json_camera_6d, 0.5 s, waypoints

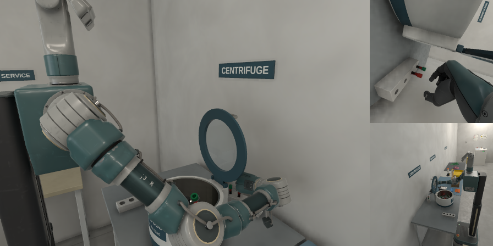R 259 263 857, 38 25 89, -91 -8 41, 16, tips 15 25 124, 15 69 126, 6 44 74, -10 40 66, -21 39 60. Base. Camera 605, -3 -97 -25
{"arm": {"position": [0.259, 0.263, 0.857], "rotation": [-0.171, 0.966, -0.195, -0.907, -0.077, 0.413], "gripper": 0.016, "thumb": [0.015, 0.025, 0.124], "index": [0.015, 0.069, 0.126], "middle": [0.006, 0.044, 0.074], "ring": [-0.010, 0.040, 0.066], "little": [-0.021, 0.039, 0.060]}, "base": [0.000, 0.000, 0.000]}

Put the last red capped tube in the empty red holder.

{"arm": {"position": [0.247, 0.260, 0.914], "rotation": [-0.168, 0.966, -0.198, -0.906, -0.072, 0.416], "gripper": 0.016, "thumb": [0.015, 0.025, 0.124], "index": [0.015, 0.068, 0.125], "middle": [0.006, 0.044, 0.074], "ring": [-0.010, 0.040, 0.066], "little": [-0.021, 0.039, 0.060]}, "base": [0.000, 0.000, 0.000]}
